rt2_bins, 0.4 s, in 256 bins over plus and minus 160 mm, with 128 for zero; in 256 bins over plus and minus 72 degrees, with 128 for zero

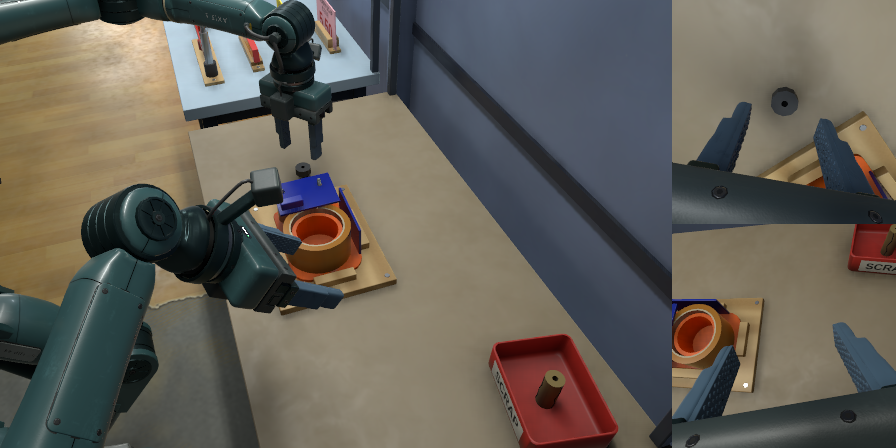R 475 -218 169, 71 16 -69, 22 -98 0, 80. L 563 149 62, 0 -1 -100, 62 -79 1, 55. Base. Camera 391 -605 617, 21 69 -69, 95 -32 -3

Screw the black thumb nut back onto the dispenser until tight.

0 128 128 128 128 128 128 69 130 128 104 128 128 137 158 128 128 128
